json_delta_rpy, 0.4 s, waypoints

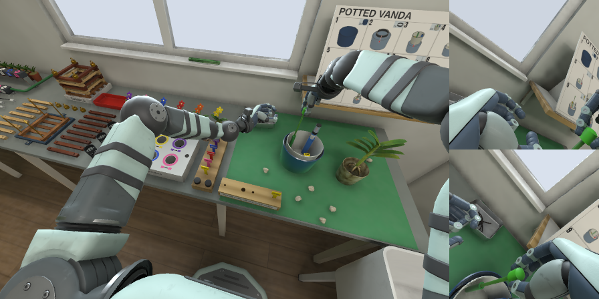R 662 -126 1052, -6 3 -100, 100 -1 -6, 5, tips 11 28 104, 21 48 106, 5 44 104, -8 36 47. L 671 -38 1015, 22 -97 -5, -97 -22 4, 13, tips 14 -21 91, 14 -58 92, 5 -37 62, -8 -34 55. Base. Head 15 51. Camera 129 19 1444, 60 16 -78, 25 -97 0

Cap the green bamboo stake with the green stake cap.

{"right": {"position": {"x": -0.6, "y": -0.7, "z": -1.1}, "rotation": {"roll": -0.5, "pitch": 0.1, "yaw": 0.0}, "grip": 0.09, "thumb": {"thumb_x": 0.0, "thumb_y": -1.0, "thumb_z": 0.0}, "index": {"index_x": 0.0, "index_y": 1.0, "index_z": 0.0}, "middle": {"middle_x": 0.0, "middle_y": 2.0, "middle_z": 0.1}, "ring": {"ring_x": 0.0, "ring_y": -1.0, "ring_z": 0.0}}, "left": {"position": {"x": 0.0, "y": 0.4, "z": -0.4}, "rotation": {"roll": 0.1, "pitch": 0.0, "yaw": 0.0}, "thumb": {"thumb_x": 0.1, "thumb_y": -0.2, "thumb_z": -0.1}, "index": {"index_x": -0.1, "index_y": 0.0, "index_z": -0.1}, "middle": {"middle_x": 0.0, "middle_y": -0.1, "middle_z": -0.5}, "ring": {"ring_x": 0.0, "ring_y": 0.0, "ring_z": -0.7}}, "base": {"forward": -0.2, "left": 0.1, "turn_left": 0.0}}
